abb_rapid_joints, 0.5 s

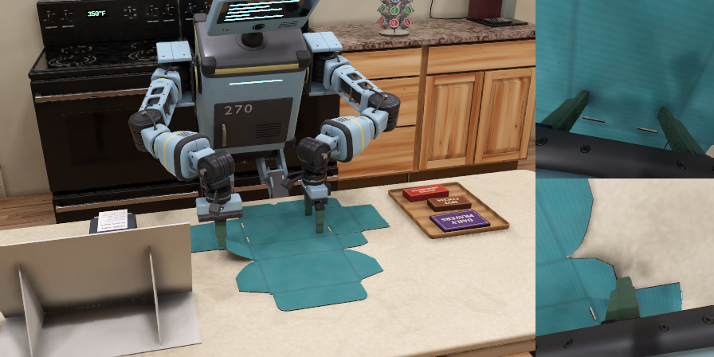R joints 108 21 -80 58 77 -87 35, 655 -191 784, 1 1 -100, 0 -100 -1, 0. L joints 107 21 -90 84 77 -84 -26, 547 87 755, 0 1 -100, -100 -2 0, 100. Torso joints 350. Base. Camera 2014 -327 1559, -90 17 -40, 20 98 -3
T_ROB_R: MoveAbsJ [107.7,21.3,-79.9,57.5,76.7,-87.0,35.2], vmax, fine, tool0;
T_ROB_R: g_MoveTo 0.0;
T_ROB_L: MoveAbsJ [107.0,21.3,-89.9,83.9,77.3,-84.0,-25.7], vmax, fine, tool0;
T_ROB_L: g_MoveTo 99.9;
Set_torso [349.6];
Set_base [0.0,0.0,0.0];

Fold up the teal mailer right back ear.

T_ROB_R: MoveAbsJ [107.8,19.8,-74.1,58.5,82.6,-85.6,36.2], vmax, fine, tool0;
T_ROB_L: MoveAbsJ [106.3,21.1,-90.5,83.6,76.5,-83.1,-25.7], vmax, fine, tool0;
T_ROB_L: g_MoveTo 100.0;
Set_base [0.0,-0.1,0.0];
